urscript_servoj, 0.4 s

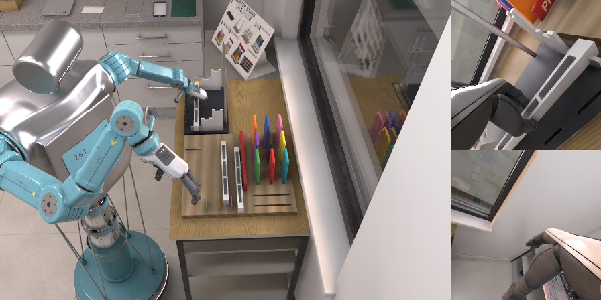R joints 96 6 -42 76 42 -115 44, 538 -73 606, 0 0 -100, 100 0 0, 96, tips 15 -12 123, 21 106 124, 4 106 125. L joints -51 32 41 81 40 -31 -1, 31 690 53, -28 17 -94, -78 -61 12, 18, tips 15 -28 124, 21 -60 126, 4 -61 125. Torso joints 460. Base. Camera 989 -552 1466, -36 56 -75, 84 54 0
servoj([1.6682, 0.1126, -0.7416, 1.3345, 0.7399, -2.0120, 0.7672]) # right
rq_move(0) # right
set_thumb([0.015, -0.012, 0.123]) # right
set_index([0.021, 0.106, 0.124]) # right
set_middle([0.004, 0.106, 0.125]) # right
servoj([-0.8981, 0.5536, 0.7241, 1.4215, 0.7007, -0.5404, -0.0157]) # left
rq_move(207) # left
set_thumb([0.015, -0.028, 0.124]) # left
set_index([0.021, -0.060, 0.126]) # left
set_middle([0.004, -0.061, 0.125]) # left
set_torso([0.460])
set_base([0.000, 0.000, 0.0000])

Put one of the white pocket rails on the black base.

servoj([-0.8941, 0.5530, 0.7199, 1.4156, 0.7008, -0.5340, -0.0180]) # left
rq_move(189) # left
set_thumb([0.014, -0.024, 0.124]) # left
set_index([0.021, -0.064, 0.126]) # left
set_middle([0.004, -0.065, 0.126]) # left
set_base([0.000, 0.000, -0.0001])
